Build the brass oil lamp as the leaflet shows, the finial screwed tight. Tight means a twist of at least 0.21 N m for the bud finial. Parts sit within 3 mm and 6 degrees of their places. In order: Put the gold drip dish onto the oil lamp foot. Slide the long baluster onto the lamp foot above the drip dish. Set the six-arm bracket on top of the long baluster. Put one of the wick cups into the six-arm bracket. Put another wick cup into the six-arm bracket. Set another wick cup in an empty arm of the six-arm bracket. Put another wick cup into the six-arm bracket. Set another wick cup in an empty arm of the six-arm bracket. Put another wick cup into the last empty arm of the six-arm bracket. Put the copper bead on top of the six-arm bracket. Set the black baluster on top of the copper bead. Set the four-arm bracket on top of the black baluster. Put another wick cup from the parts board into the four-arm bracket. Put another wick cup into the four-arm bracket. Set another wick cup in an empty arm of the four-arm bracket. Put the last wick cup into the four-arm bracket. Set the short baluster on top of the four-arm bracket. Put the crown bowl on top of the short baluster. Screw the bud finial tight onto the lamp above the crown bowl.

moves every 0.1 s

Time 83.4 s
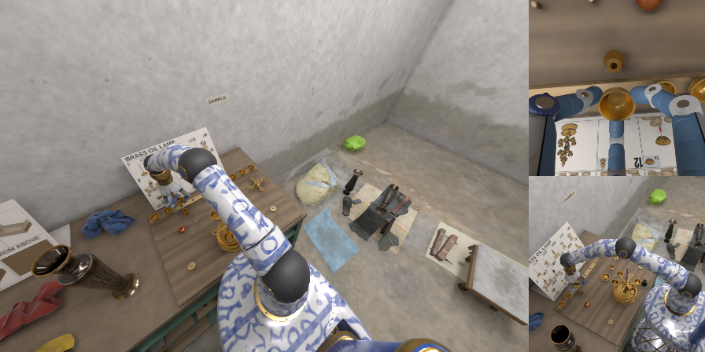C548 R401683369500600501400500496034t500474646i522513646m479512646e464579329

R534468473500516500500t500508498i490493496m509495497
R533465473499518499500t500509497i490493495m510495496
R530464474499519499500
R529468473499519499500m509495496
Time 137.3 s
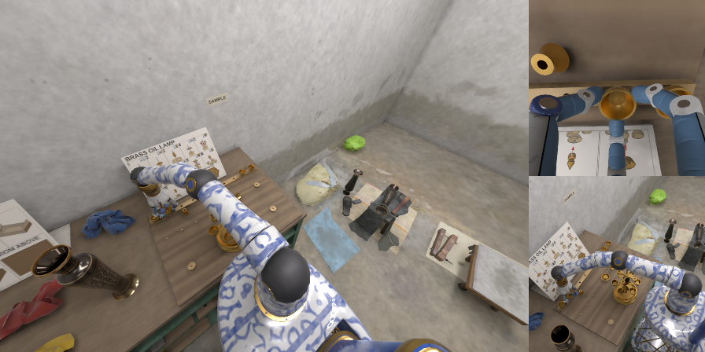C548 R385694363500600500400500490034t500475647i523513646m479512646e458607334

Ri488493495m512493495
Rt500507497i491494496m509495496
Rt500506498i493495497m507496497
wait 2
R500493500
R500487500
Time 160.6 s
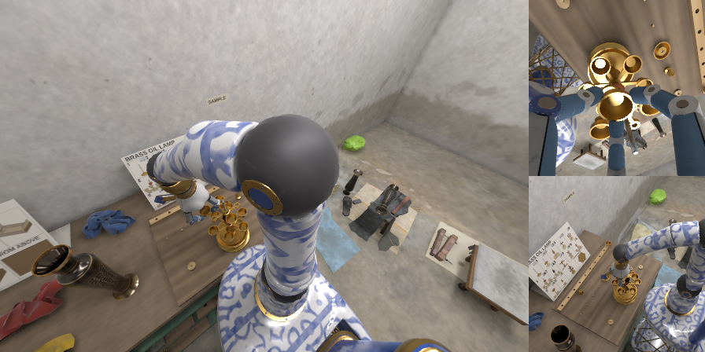C548 R456633327506599516538483591034t500475646i521512646m478512646e510530279

R518503500
R506501500500502499500
hold
hold
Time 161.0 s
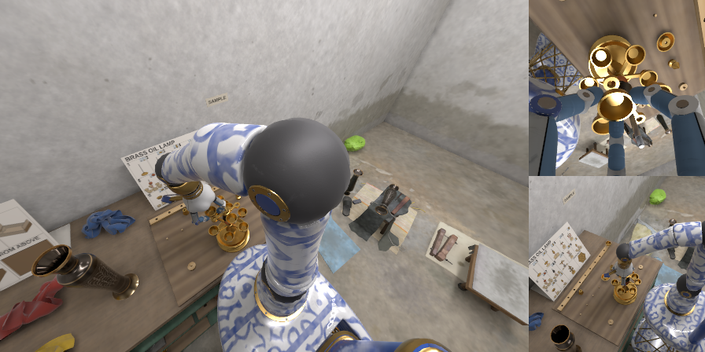C548 R459634327507599516541483590034t500475646i521512646m478512646e512530277

R501506501497500500500
R501513501496500501500
R500514501497500501500
R500512500
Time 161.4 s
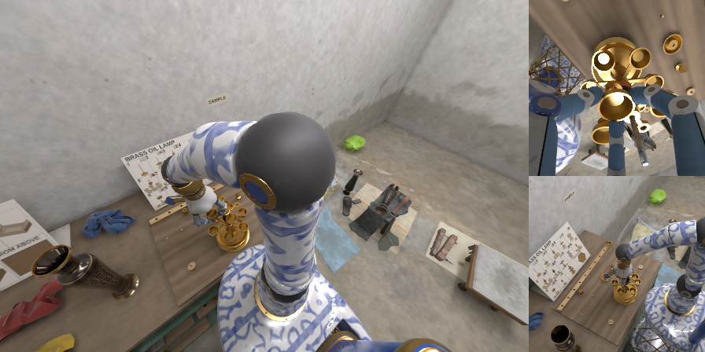C548 R459639327507599511541487590034t500475646i521512646m478512646e510531280

R501510500
R500509500
R500505500
hold
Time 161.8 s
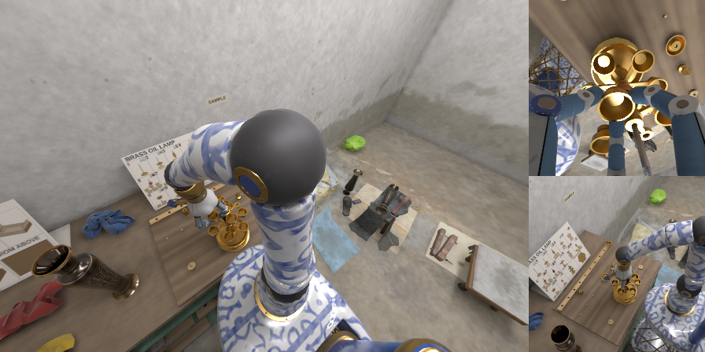C548 R459642327506599511541487590034t500475646i521512646m478512646e509531282

Rt500509496i492494496
hold
R500500500t500507498i494496498m508495497
Rt500502499i498499499m503498499
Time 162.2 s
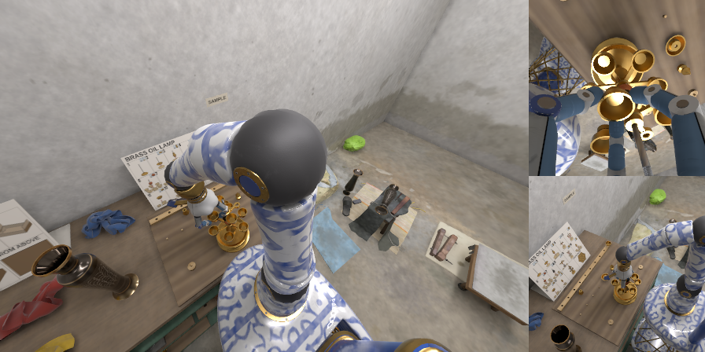C548 R459642327506599511541487590034t500474646i521512646m478512646e509531282

Rt500499500i500501500m499500500
Rt500499500i501501500m499501500
Rt500498500i501501500m498501500
Rt500498500i502501500m498501500
Rt500497500i503501500m497501500
Ri503502500m498502500
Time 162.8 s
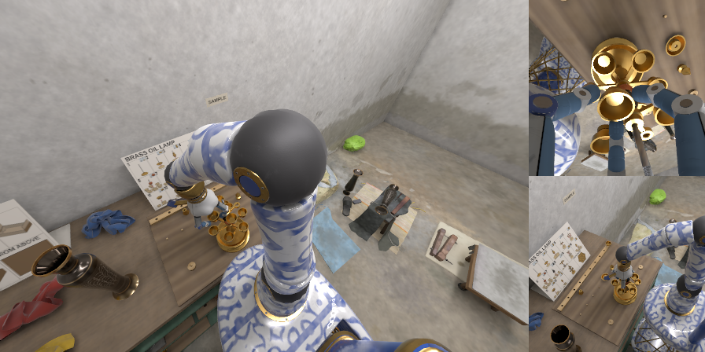C548 R459642327506599511541487590042t500470646i524514646m474514646e509531282

Rt500498500i503502500m498502500
hold
R500498500
R500490501
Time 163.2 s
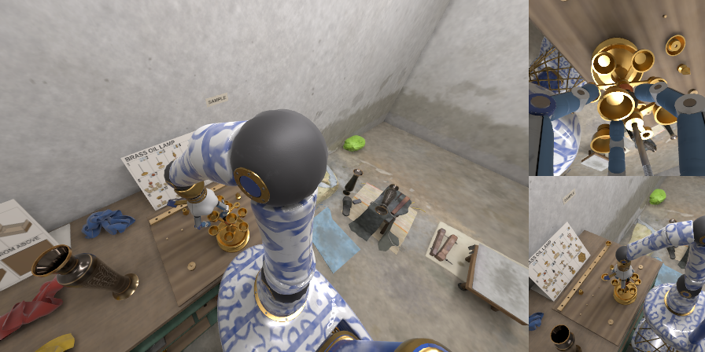C548 R459641327506599511541487590046t500469646i527515646m473516646e509531282

R498480501t500499500
R489474501
R480474504500499500500
R479479517500495500500
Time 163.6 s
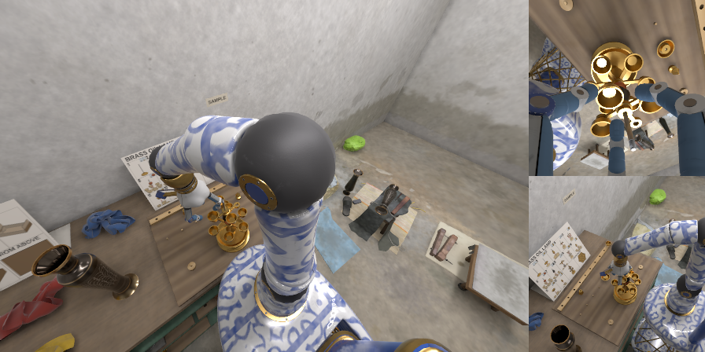C548 R453630329506599512540487591047t500468646i527515646m473516646e510531280

R484486531500492500500
R494496543500488500500
R502504549501485500500
R508510551501484500500
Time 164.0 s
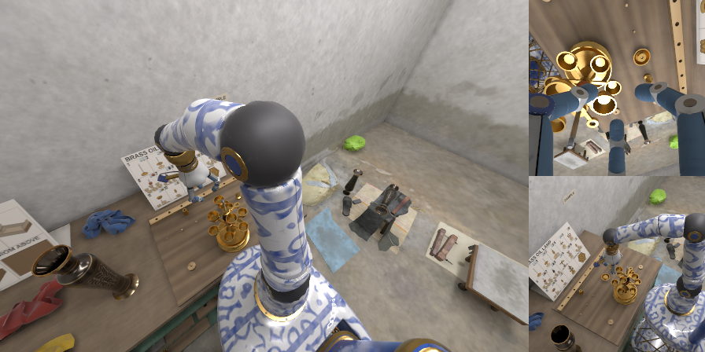C548 R451629345504599512525487596047t500468646i527515646m473516646e505532289

R511514551501482501500
R513516549501481501500e498508530
R515517548502481500500e501510531
R516519548502480500500
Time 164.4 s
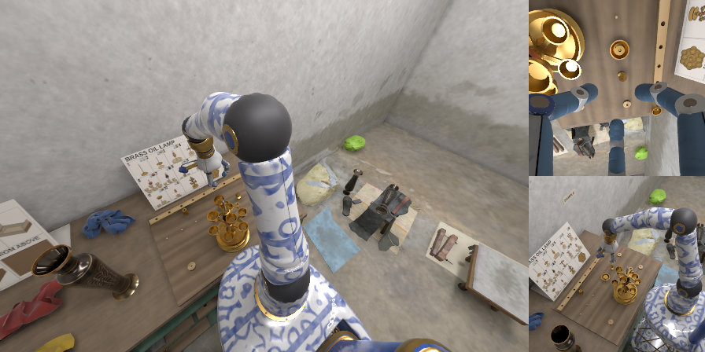C548 R457637369500599513494487599047t500468646i527515646m473516646e503536302

R516521547502479501500
R517522546502479501500
R518522545502480501500
R518523545502480501500
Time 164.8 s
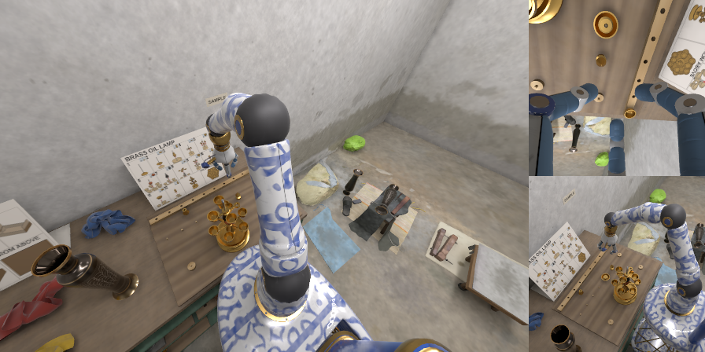C548 R464646389495599514464485592047t500468646i527515646m473516646e504543318

R518524545501480501500
R518525544501480500500
R518526543502481500500
R518526543502482501500
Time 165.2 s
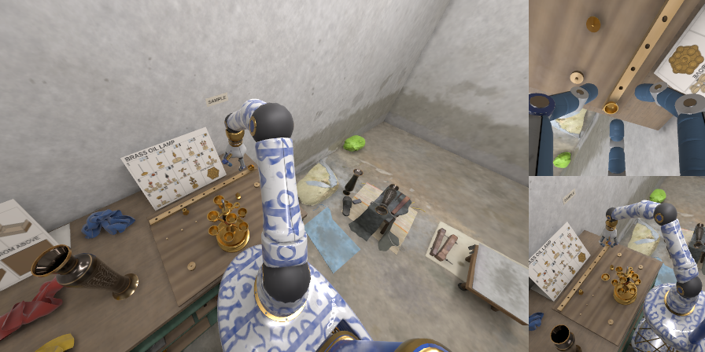C548 R470656406491599512442485580047t500468646i527515646m473516646e509555334

R518527542502484501500
R518528542501486501500
R517529541501488501500
R517531540502492501500
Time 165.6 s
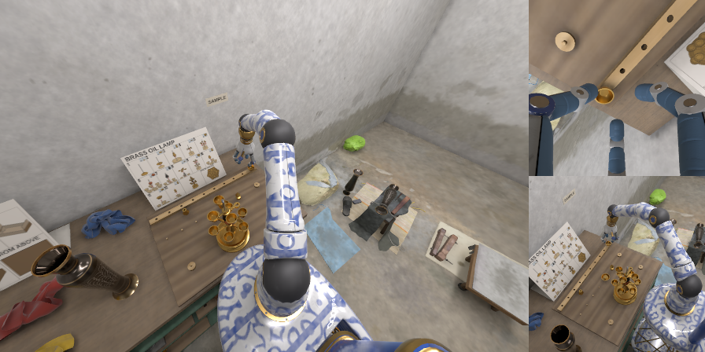C548 R479669426487599510425484564047t500468646i527515646m473516646e514573348

R516531538502496500500
R512527531
R508522521501500500500
R504512511
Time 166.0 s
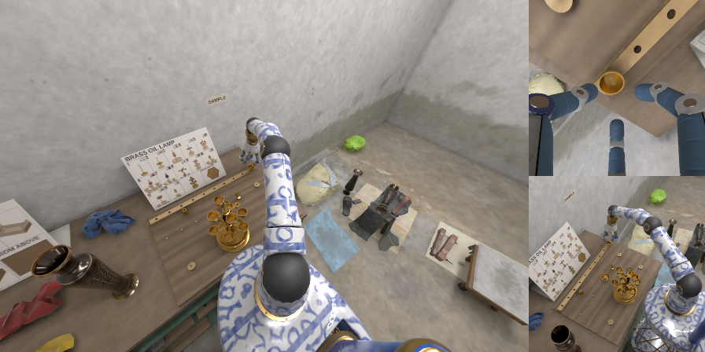C548 R484680437487599510424484563047t500468646i527515646m473516646e514592356

R501504504
hold
hold
R500510500
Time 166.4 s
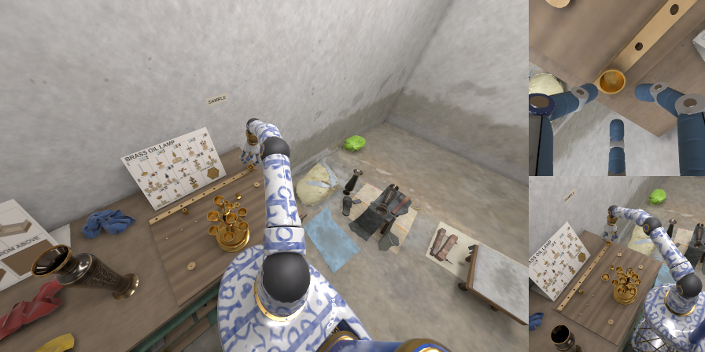C548 R484681438487599511424483563047t500468646i527515646m473516646e513593357

R499520500
R499524500
R500523500
R500519500
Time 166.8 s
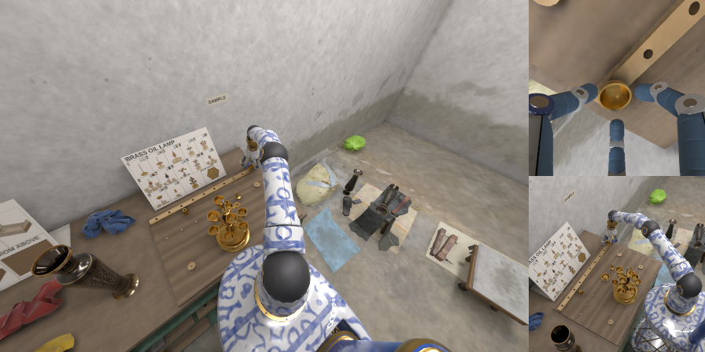C548 R484691438487599510424483563047t500468646i527515646m473516646e513599358

R500515500
R500508500
hold
hold
Rt500502500i499499500m502499500
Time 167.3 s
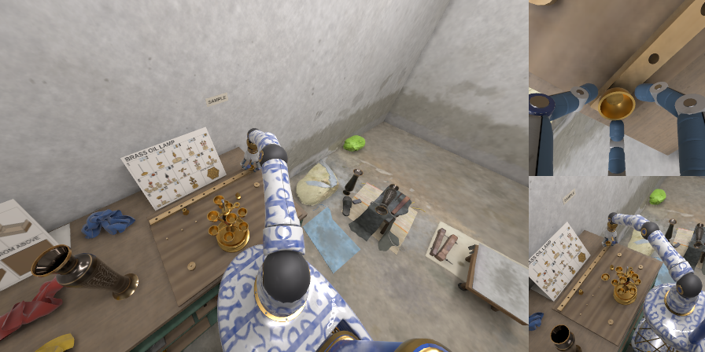C548 R484694438487599511424483563047t500468646i527515646m473516646e512602358

R500500500t500504500i497498500m504498500
Rt500504500m504498500
Rt500504500i497498500m504498500
Rt500504500i497498500m504498500
Rt500504500i497498500m503498500
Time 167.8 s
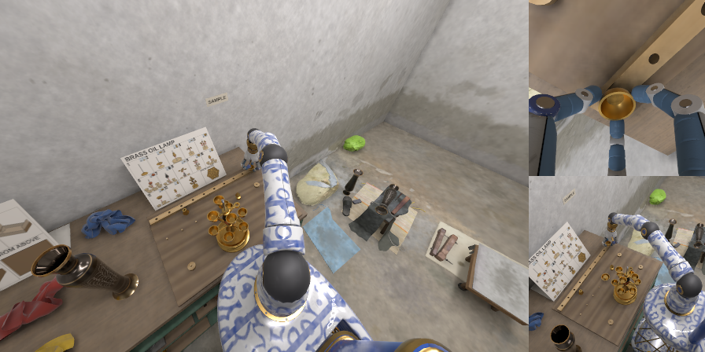C548 R484694438487599511424483563037t500474647i523513646m478513647e512602358

Rt500501500i500501500m501499500
Rt500503499i496498499m505496498
Rt500507497i491495496m510494495
Rt500510496i488493495m513492494
Rm511493495
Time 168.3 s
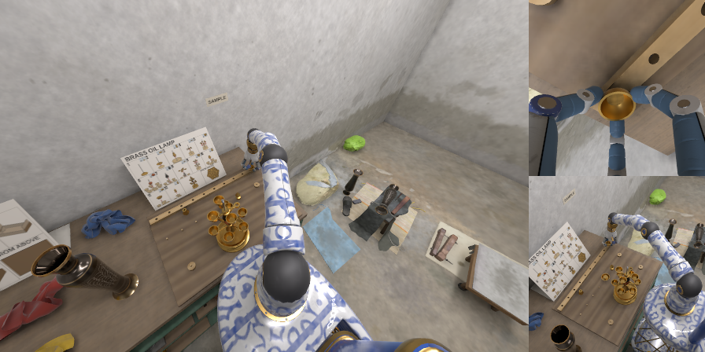C548 R484694438487599511424483563034t500474646i522512646m479513646e512602358

R500498500
R500493500
R500487499
R500482499
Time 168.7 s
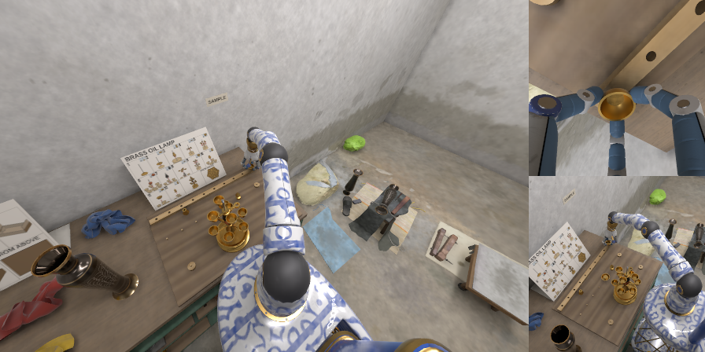C548 R484691438487599511424483563034t500475646i522512646m479513646e513600358

R500478498500499500500
R499476485500496500500
R499475470500491500500
R499472461500488500500e519451483
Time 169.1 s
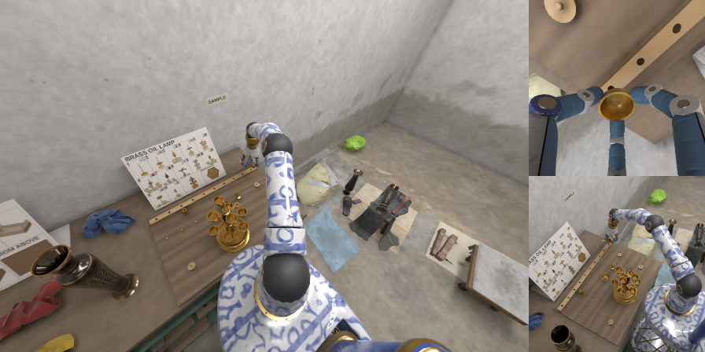C548 R483682431486598511420483557034t500475646i522512646m479512646e516586354

R499470458499485500500
R499468459499483500500
R499466460499482500500
R501464463498482500500
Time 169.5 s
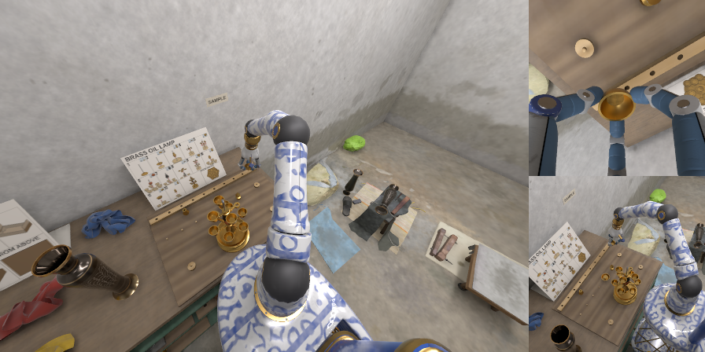C548 R483668414484598508409482537033t500475646i522512646m479512646e523567344

R502463466498482500500
R502464468499481500500
R501466468499481500500
R500469466499482500500
